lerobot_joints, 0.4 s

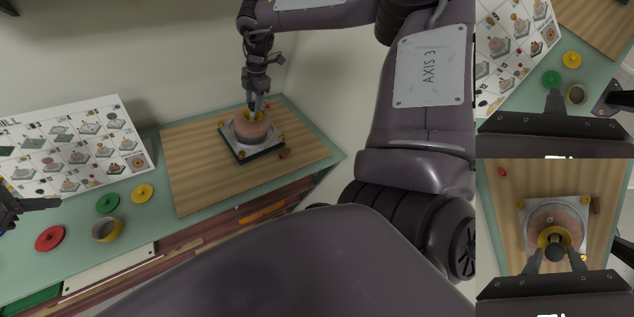R joints 132 36 -142 81 -72 36 34, 556 -325 1060, 0 0 -100, -100 -3 0, 49. L joints 128 83 -126 105 -66 22 -123, 482 341 1016, 25 -43 -87, -87 -50 0, 0. Torso joints 736. Base. Head -27 54. Camera 120 -33 1437, 51 -27 -82, -46 -89 0
{"right_j1.pos": 132.1, "right_j2.pos": 35.8, "right_j3.pos": -142.1, "right_j4.pos": 81.1, "right_j5.pos": -71.5, "right_j6.pos": 36.2, "right_j7.pos": 33.7, "right_grip.pos": 45, "left_j1.pos": 128.3, "left_j2.pos": 82.7, "left_j3.pos": -126.0, "left_j4.pos": 105.4, "left_j5.pos": -65.5, "left_j6.pos": 22.4, "left_j7.pos": -122.8, "left_grip.pos": 0, "t1.pos": 736.4, "forward.pos": 0.0, "left.pos": 0.0, "turn_left.pos": 0.0, "pan.pos": -27.3, "tilt.pos": 54.5}

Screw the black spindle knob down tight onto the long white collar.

{"right_j1.pos": 132.6, "right_j2.pos": 35.7, "right_j3.pos": -142.7, "right_j4.pos": 81.4, "right_j5.pos": -70.9, "right_j6.pos": 36.6, "right_j7.pos": -15.9, "right_grip.pos": 45, "left_j1.pos": 128.4, "left_j2.pos": 82.7, "left_j3.pos": -126.0, "left_j4.pos": 105.4, "left_j5.pos": -65.6, "left_j6.pos": 22.4, "left_j7.pos": -122.8, "left_grip.pos": 0, "t1.pos": 735.9, "forward.pos": 0.0, "left.pos": 0.0, "turn_left.pos": 0.0, "pan.pos": -27.3, "tilt.pos": 54.5}
